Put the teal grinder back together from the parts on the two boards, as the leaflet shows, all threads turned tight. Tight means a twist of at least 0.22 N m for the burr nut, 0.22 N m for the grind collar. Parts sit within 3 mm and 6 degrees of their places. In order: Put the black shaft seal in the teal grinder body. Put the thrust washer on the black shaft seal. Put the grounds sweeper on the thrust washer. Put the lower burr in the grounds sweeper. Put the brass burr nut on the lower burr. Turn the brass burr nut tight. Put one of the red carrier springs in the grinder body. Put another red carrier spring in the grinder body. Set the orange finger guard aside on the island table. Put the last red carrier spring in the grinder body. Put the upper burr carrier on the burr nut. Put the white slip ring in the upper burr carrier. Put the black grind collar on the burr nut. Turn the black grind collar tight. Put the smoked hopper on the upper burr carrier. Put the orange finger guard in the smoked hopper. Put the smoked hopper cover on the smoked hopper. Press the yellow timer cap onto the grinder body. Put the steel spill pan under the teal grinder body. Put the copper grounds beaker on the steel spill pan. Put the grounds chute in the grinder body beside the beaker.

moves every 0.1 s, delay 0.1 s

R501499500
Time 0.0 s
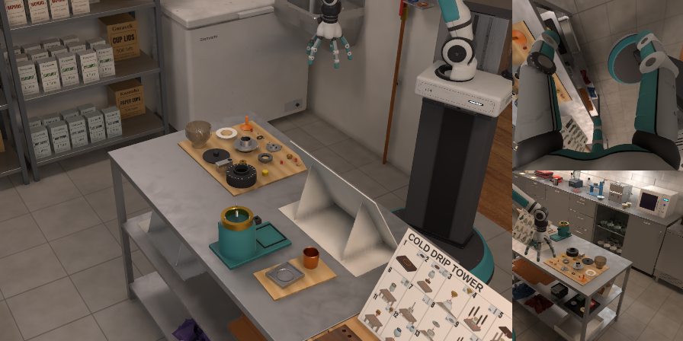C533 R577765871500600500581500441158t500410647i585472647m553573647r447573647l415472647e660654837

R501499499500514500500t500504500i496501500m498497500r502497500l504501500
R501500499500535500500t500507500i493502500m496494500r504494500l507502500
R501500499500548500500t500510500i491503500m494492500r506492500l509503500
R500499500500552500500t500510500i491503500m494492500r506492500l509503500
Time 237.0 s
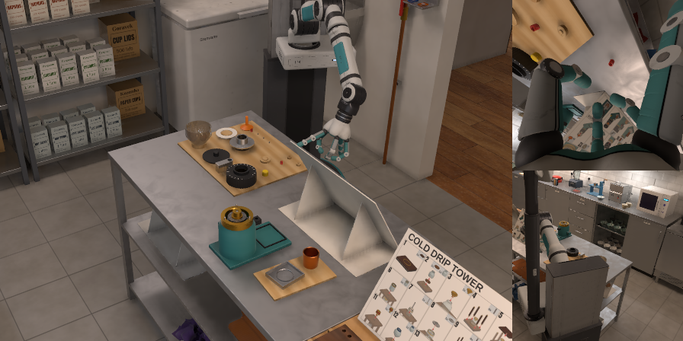C533 R569821768465591477554500416040t500472632i613463629m517522633r484523633l388463630e573713870

R498497499510500485500l499500499
R498497499509500485500
R498498500509500485500
R498498501508500486500
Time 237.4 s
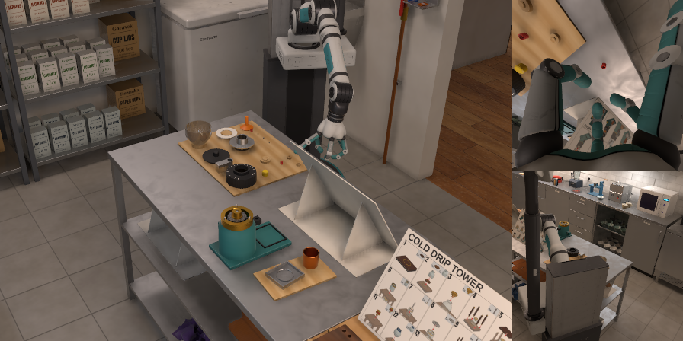C533 R569820768486599491554500416040t500472632i613463629m517523633r483523633l387463629e567717867

R498498500506500490500
hold
hold
R500499502
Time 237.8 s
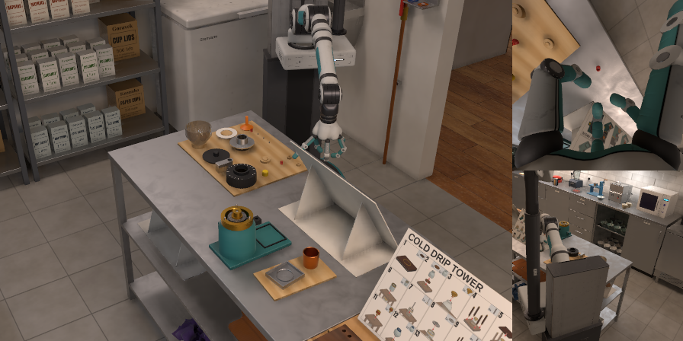C533 R569820768500600500555500416040t500472632i613463629m517523633r483523633l387463629e563723864

hold
hold
Rt500498502i499500501m501502502r499502502l502500501
Rt500485511i493502506m509513511r491512511l508502507
Rt500464516i483506512m522531516r478531516l517505512
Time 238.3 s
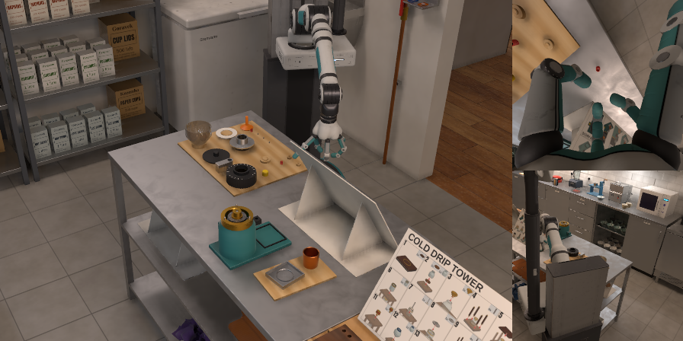C533 R569820768500600500554500416041t500471633i613463629m517523633r483523633l387464629e563722864

Rt500450512i477508515m531543512r469543512l523508515
Rt500458504i480507512m527538503r472538503l520507512
Rt500472498
Ri494502503m507509497l506502503
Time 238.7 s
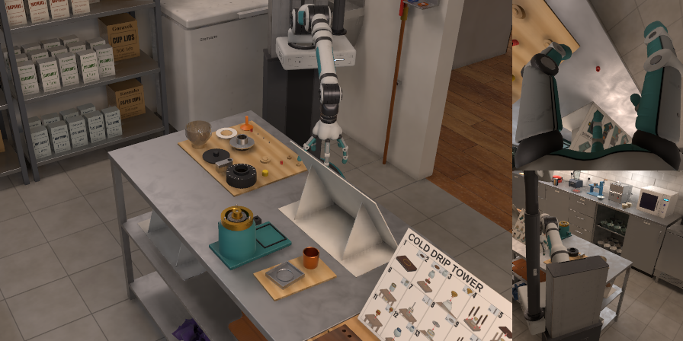C533 R569820768500600500554500416140t500423649i592470644m546564650r454563649l409470644e563722864

hold
hold
R500501501t500507500i496501500m498498500r502498500l504501500
R500504501t500511500i493502500m496495500r504495500l507502500
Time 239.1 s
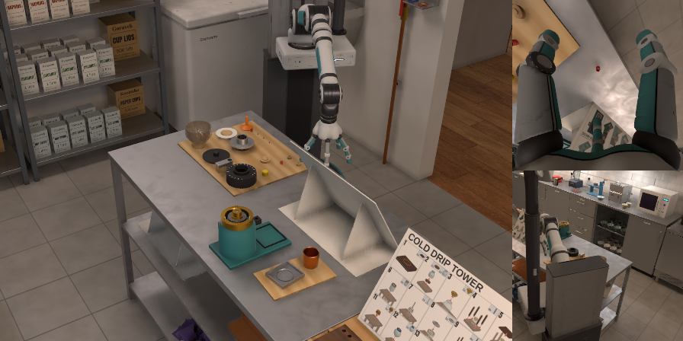C533 R569820768500600500554500416158t500410647i586472647m553572647r447572647l414472647e563722864

R499505502t500511500i491503500m494492500r506492500l509503500
R499505502t500509499i490503499m494492499r506492499l510503499
R499505501t500506500i490503500m494492500r506492500l510503500
R500505501t500505500i490503500m494492500r506492500l510503500
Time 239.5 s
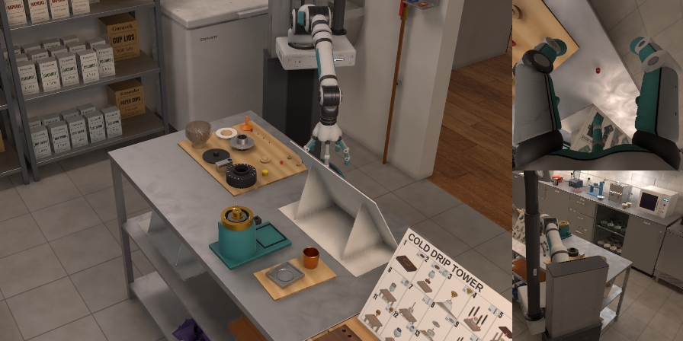C533 R569822768500600500554500416141t500423647i576476647m547564647r453564647l424475647e563723864

R500504501t500505500i490503500m494491500r506491500l510503500
R500505502t500505500i490503500m493491500r506491500l511504500
R500505502t500506500i490503500m494491500r506491500l511504500
R500504502t500507500i490503500m493491500r507491500l511504500
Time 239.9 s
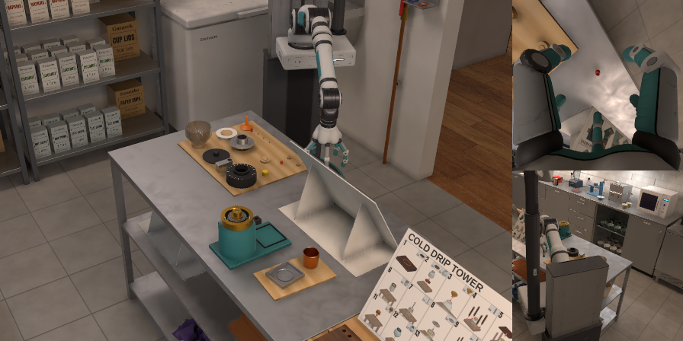C533 R569825769500600500554500416120t500430647i563479647m539554647r461554647l437479647e563724863

Rt500508500i489504500m493491500r507491500l511504500
R499500501t500508500i489504500m493491500r507491500l511504500
Rt500509500i489504500m493490500r507491500l511503500
Rt500508500i489503500m493490500r507491500l511503500
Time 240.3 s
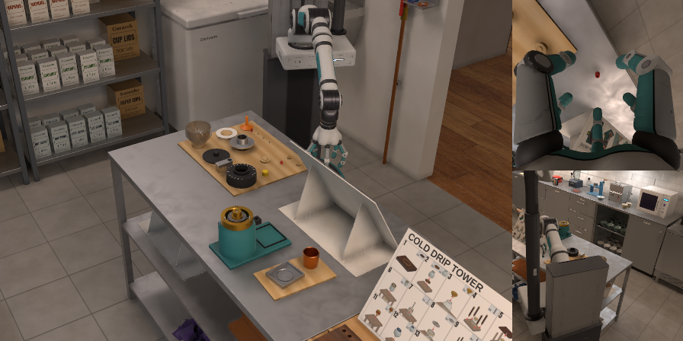C533 R569826769500600500554500416097t500439647i551483647m531544647r468544647l450484647e563725863

Rt500509500i489503500m493490500r507490500l512503500
Rt500510500i489504500m493490500r507490500l512504500
Rt500511500i489504500m493490500r507490500l512504500
Rt500511500i488504500m493490500r507490500l511504500
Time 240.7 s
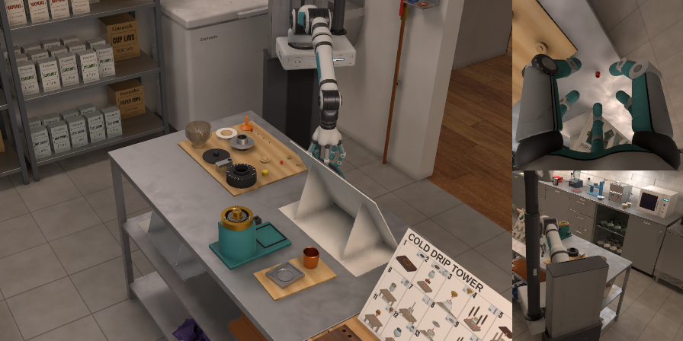C533 R569826769500600500554500416071t500450647i539487647m523532647r476532647l463488647e563725863

Rt500511500i488504500r507491500
Rt500511500i494502500m496495500r504495500l505502500
Rt500511500i495501500m497496500r503496500l504501500
Rt500511500
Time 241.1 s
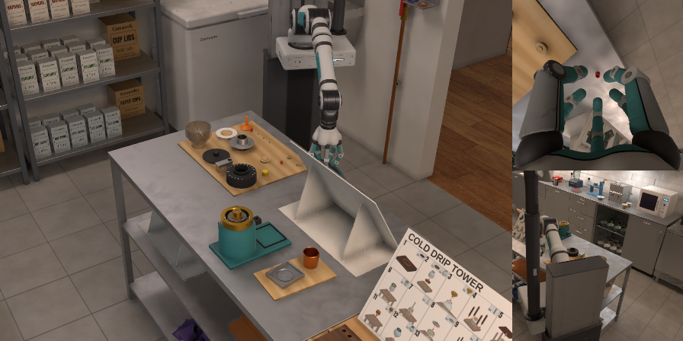C533 R569826769500600500554500416045t500464647i526492647m516523647r484522647l473491647e563725863

Rt500502499i494502498m497495498r503495498l505502498
Rt500501499i499500499m500499499r500499499l501500499
Rt500503500
Rt500505499i497501499m498498499r502498499l503501499
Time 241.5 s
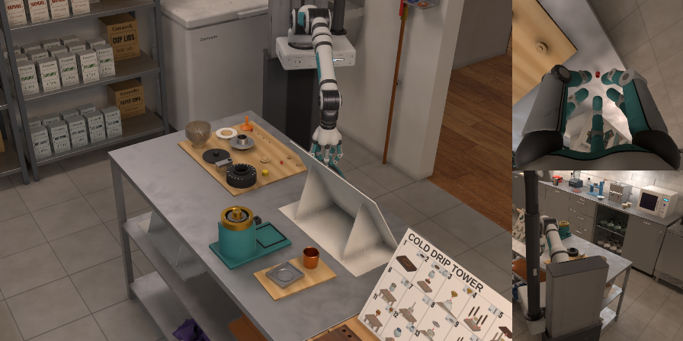C533 R569826769500600500554500416034t500471646i522493646m514519646r486519646l478493646e563725863

Rt500505499i495502498m496496498r504496498l506502498
Rt500500501i501500501m500501501r500501501l499500501
Rt500499501i503499501m502503501
Rt500499501
